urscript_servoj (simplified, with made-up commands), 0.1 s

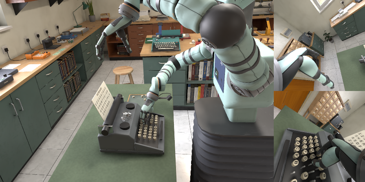R joints 49 42 -65 114 54 -61 48, 411 -20 96, 6 9 -99, 62 78 11, 11, tips 12 22 105, 13 56 106, 6 36 62. L joints 138 72 -99 97 134 -115 115, 469 240 544, 0 0 -100, -87 -50 0, 81, tips 13 10 103, 18 -89 104, 3 -90 105. Torso joints 320. Base. Camera 306 888 746, 14 -88 -46, -99 -12 -7
right: servoj([0.8499, 0.7402, -1.1281, 1.9982, 0.9368, -1.0586, 0.8402])
right: rq_move(220)
right: set_thumb([0.012, 0.022, 0.105])
right: set_index([0.013, 0.056, 0.106])
right: set_middle([0.006, 0.036, 0.062])
left: servoj([2.4111, 1.2530, -1.7253, 1.6965, 2.3347, -2.0063, 2.0069])
left: rq_move(0)
left: set_thumb([0.013, 0.010, 0.103])
left: set_index([0.018, -0.089, 0.104])
left: set_middle([0.003, -0.090, 0.105])
set_torso([0.320])
set_base([0.000, 0.000, 0.0000])

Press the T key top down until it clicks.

right: servoj([0.8605, 0.7582, -1.1359, 2.0129, 0.9687, -1.0887, 0.8485])
right: rq_move(218)
right: set_thumb([0.013, 0.022, 0.105])
right: set_index([0.012, 0.056, 0.106])
right: set_middle([0.006, 0.037, 0.062])
set_base([0.000, 0.000, 0.0002])
